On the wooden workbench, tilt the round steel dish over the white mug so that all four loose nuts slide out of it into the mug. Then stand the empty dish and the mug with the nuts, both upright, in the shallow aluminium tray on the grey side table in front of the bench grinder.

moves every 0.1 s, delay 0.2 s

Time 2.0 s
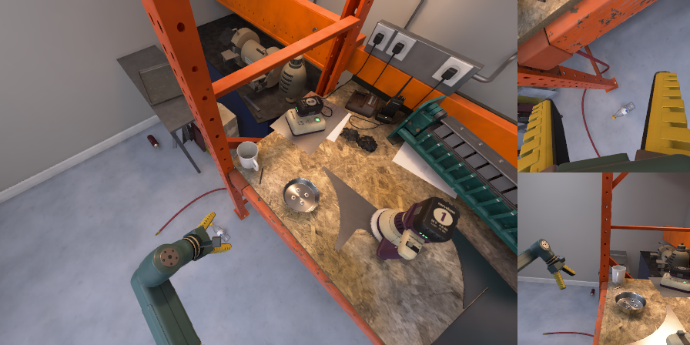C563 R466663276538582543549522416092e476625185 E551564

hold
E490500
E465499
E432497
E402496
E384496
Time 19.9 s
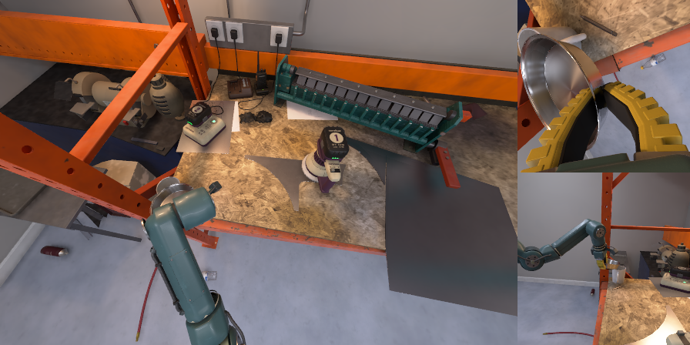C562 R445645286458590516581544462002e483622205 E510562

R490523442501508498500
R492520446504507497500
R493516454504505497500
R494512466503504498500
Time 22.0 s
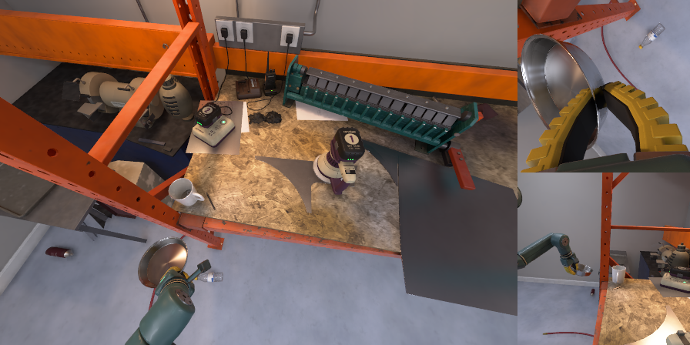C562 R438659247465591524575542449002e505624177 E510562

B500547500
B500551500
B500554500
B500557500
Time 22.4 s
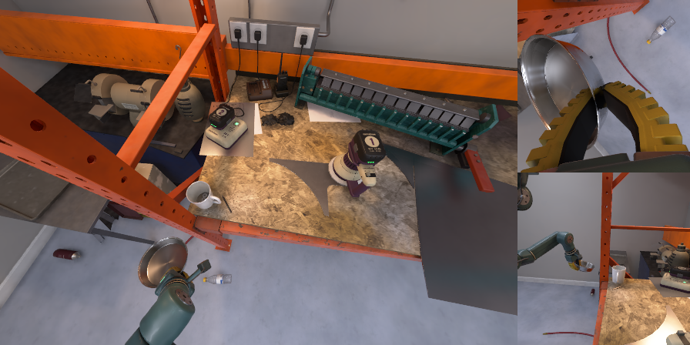C562 R438659247465591524575542449002e505624177 E510562

B500560500
B500563499
B500566499
B500568500
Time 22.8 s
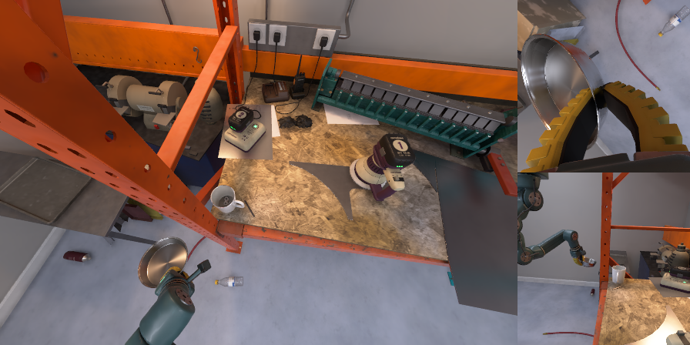C562 R438659247465591524575542449002e505624177 E510562

B500569500
B500571500
B500572499
B499574499
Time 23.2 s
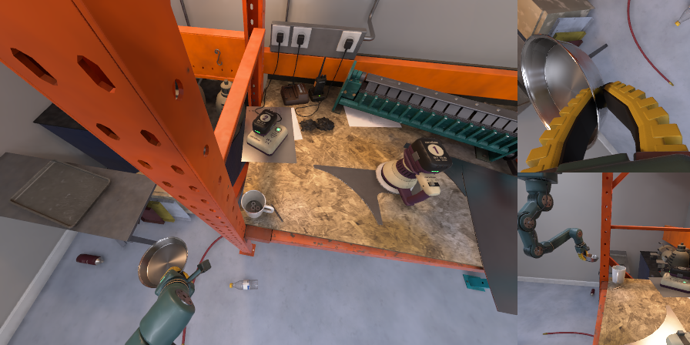C562 R438659247465591524575542449002e505624177 E510562

B499575500
B500575500
B500575500
B500575499
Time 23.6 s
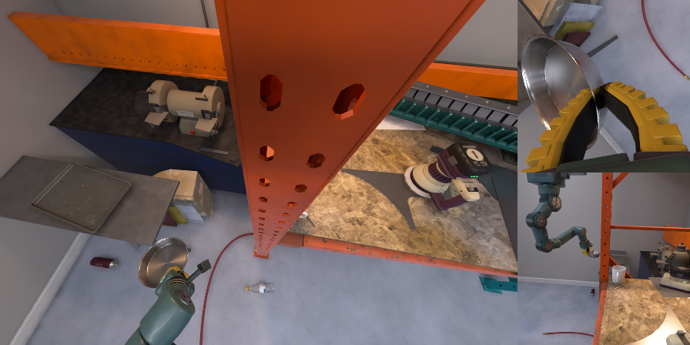C562 R438659247465591524575542449002e505624177 E510562

B500575499
B499574500
B499573500
B500572500
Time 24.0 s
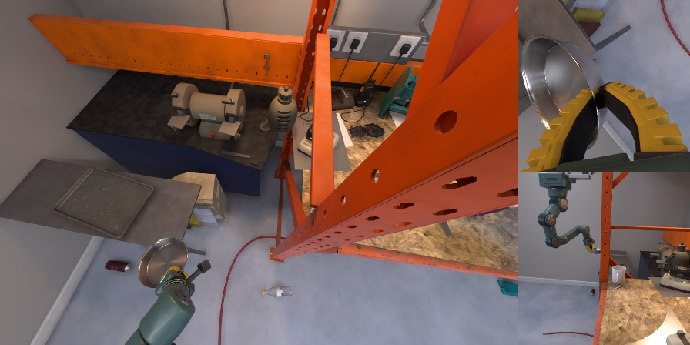C562 R438659247465591524575542449002e505624177 E510562

B500571500
B500570500
B500567499
B499565499
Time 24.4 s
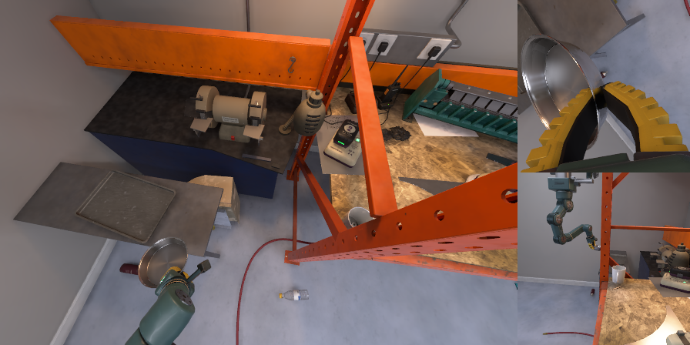C562 R438659247465591524575542449002e505624177 E510562

B499562500
B500560500
B500556500
B500553499
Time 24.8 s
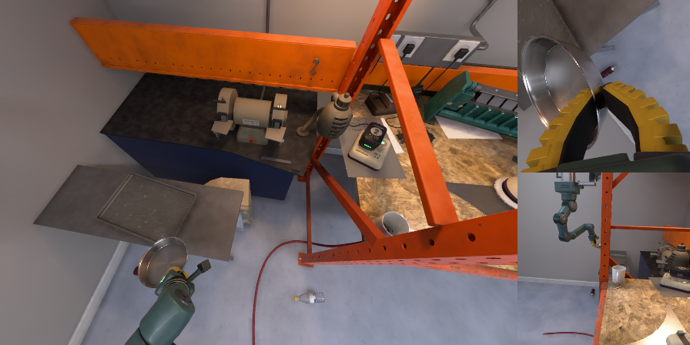C562 R438659247465591524575542449002e505624177 E510562

B500550499
B499547500
B499543500
B500539500
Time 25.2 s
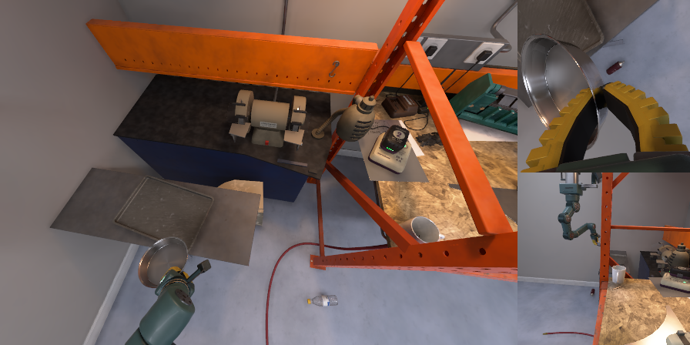C562 R438659247465591524575542449002e502624177 E510562

B500534500
B500530500
B500526500
B499522500
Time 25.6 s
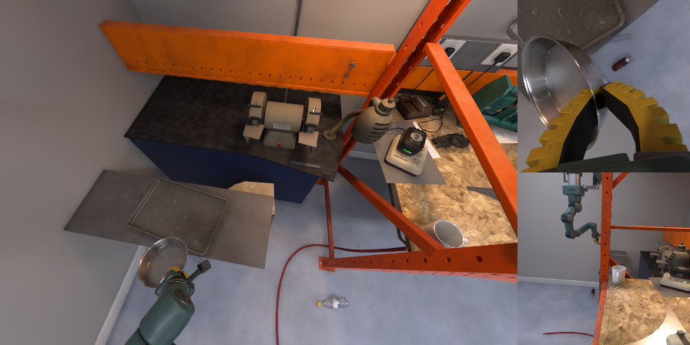C562 R438659247465591524575542449002e505624177 E510562

B499517500
B500512500
B501508500
hold
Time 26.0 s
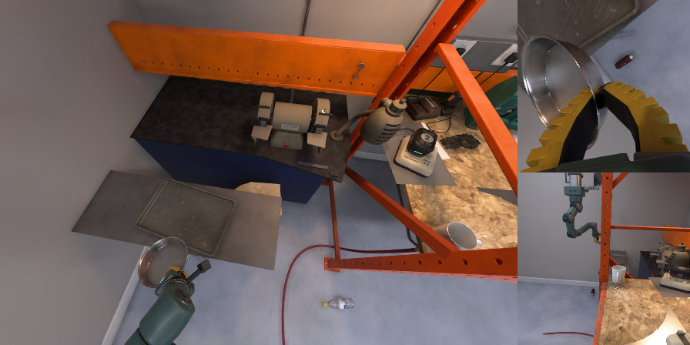C562 R438659247465591524575542449002e505624177 E510562

hold
hold
hold
hold
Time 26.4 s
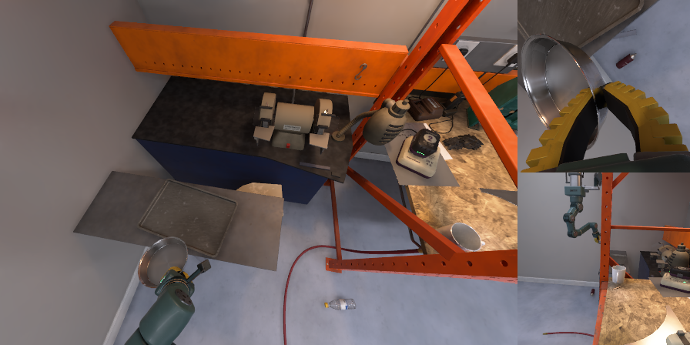C562 R438659247465591524575542449002e505624177 E510562

hold
R500503500e500503500
R500509500e500510500
R500516500e500517500
R500521500e500521500
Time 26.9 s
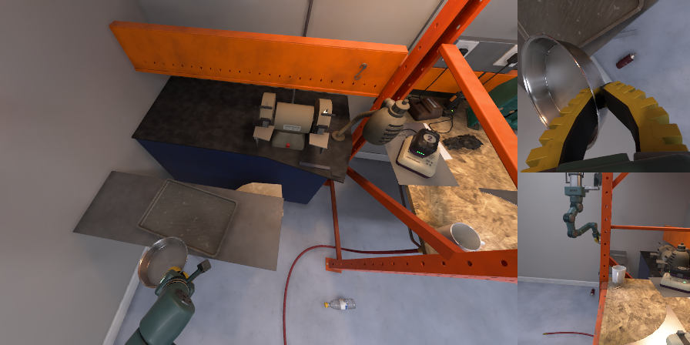C562 R438659247465591524575542449002e505625177 E510562

R500526500e501522499
R500526500e501522499
R500523500e501522499
R500521500e500522500
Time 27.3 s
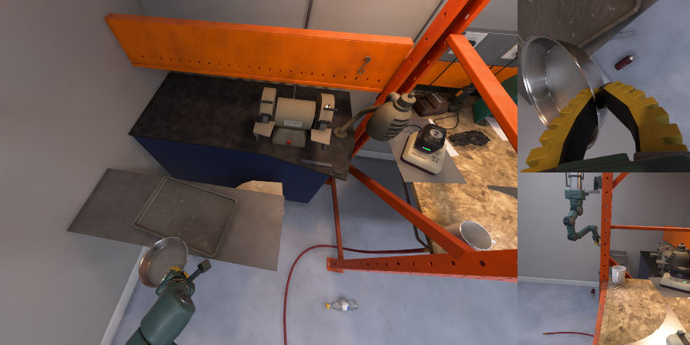C562 R438660247465591524575542449002e505624177 E510562

R500521500e500522500
R500520500e500522500
R500520500e500522500
R500519500e500522500
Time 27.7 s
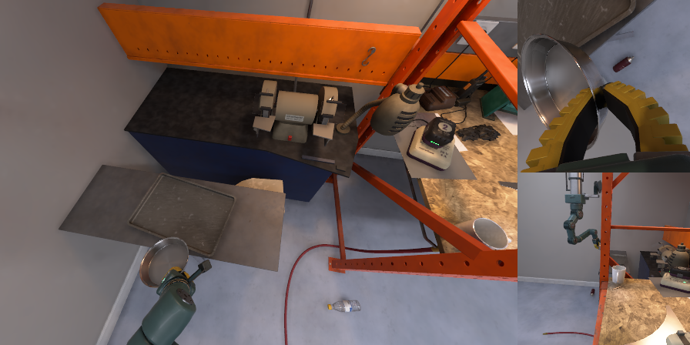C562 R438661247465591524575542449002e505624177 E510562

R500516500e499521501
R500509500e499515501
hold
hold
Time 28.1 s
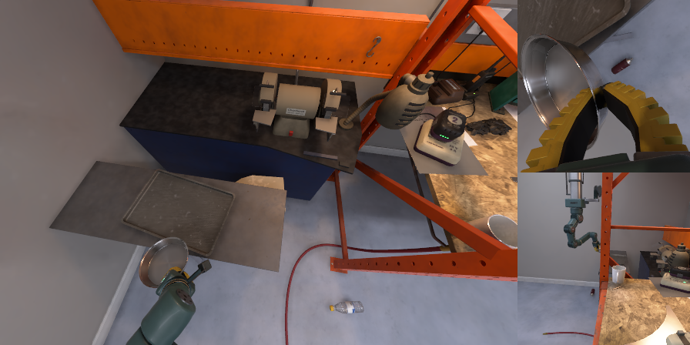C562 R438659247465591524575542449002e505624177 E510562

hold
hold
hold
R496501506501501500500
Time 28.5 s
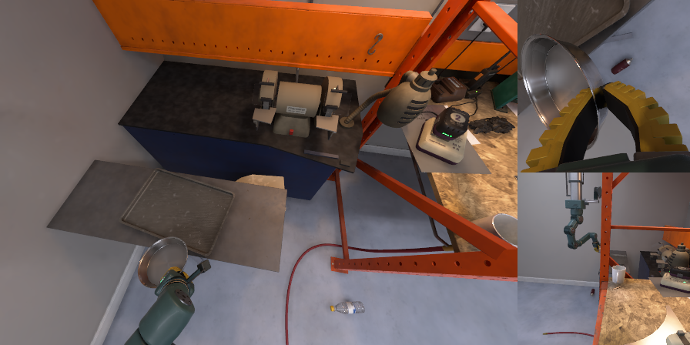C562 R438659247465591524575542449002e505624177 E510562

R492503513502502500500
R485504524503504500500
R479506534504506499500
R472508545505508498500
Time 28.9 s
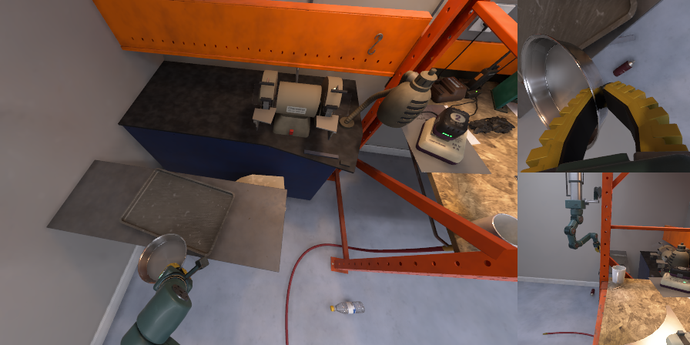C562 R436660250466591526574542448002e502625179 E510562

R468510552505510498500
R466510555506510498500
R466510556507510498500
R466510555507510498500
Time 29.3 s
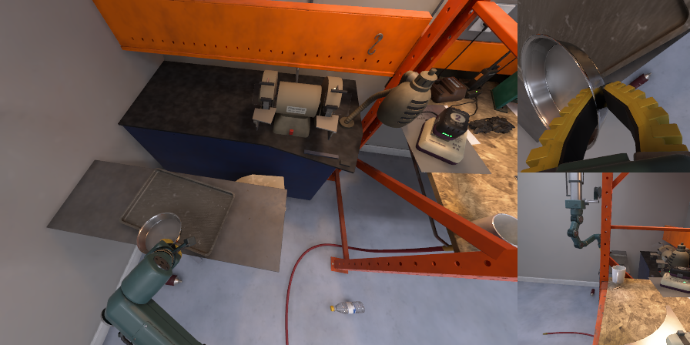C562 R424664270474590534569542441002e487627191 E510562

R468511553506509498500
R472513545505508498500
R478518535504506499500
R485527523503503500500
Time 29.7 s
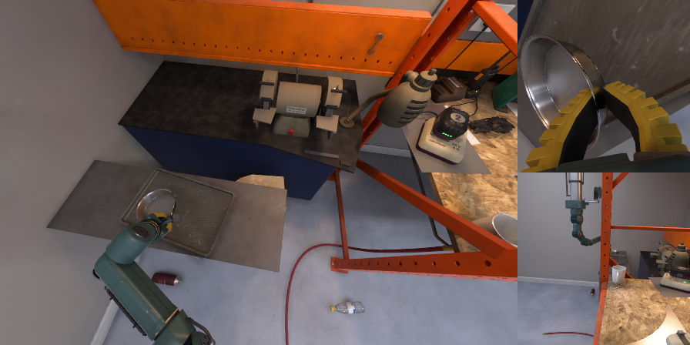C562 R410670294484588544562544435002e467623208 E510562

R492534514
R497531506
R498524502
R498517501
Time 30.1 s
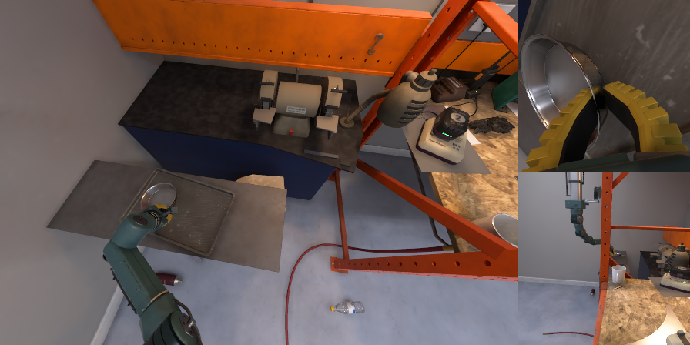C562 R404682303487587547560545433002e457618217 E510562

R499513500
R500507500
hold
hold
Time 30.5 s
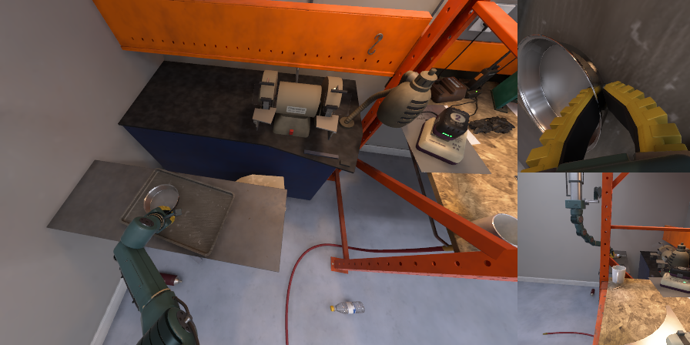C562 R404689303486587548559546434001e455618219 E510562

hold
R500500500500500500510
hold
hold
hold
